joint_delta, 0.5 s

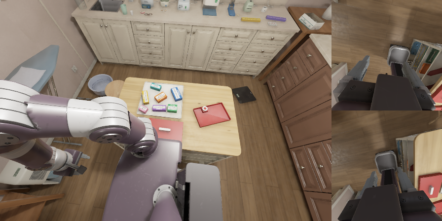R joints -22 17 23 119 1 21 23, 345 -72 241, 0 0 -100, -3 -100 0, 57. L joints 18 23 21 108 0 29 -18, 400 301 243, 0 0 -100, 0 -100 0, 94. Torso joints 878. Base. Head -83 62. Camera -50 -63 885, 6 -47 -88, -99 -12 0

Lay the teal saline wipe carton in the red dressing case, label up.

R695623507385489481343500 L500499500501499500500500 B500500500
